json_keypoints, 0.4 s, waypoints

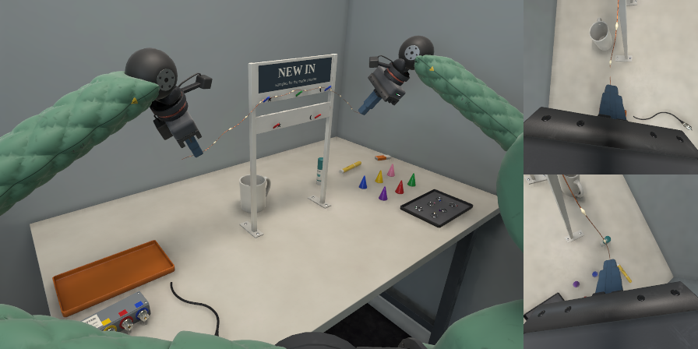R 937 35 276, 23 52 -82, 86 29 42, 0. L 589 473 276, 45 -21 -87, -81 -50 -30, 0. Camera -135 290 570, 90 5 -43, 5 -100 0
{"right": {"points": [909.4, -28.1, 374.7, 928.4, 31.8, 271.9, 945.6, 37.5, 280.4]}, "left": {"points": [535.1, 497.8, 380.6, 581.0, 467.5, 273.4, 597.3, 477.5, 279.4]}}

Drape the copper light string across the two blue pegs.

{"right": {"points": [879.7, -4.9, 310.0, 890.3, 65.7, 213.1, 908.2, 70.6, 220.7]}, "left": {"points": [549.9, 464.4, 311.7, 604.8, 422.9, 212.9, 620.5, 433.6, 219.2]}}
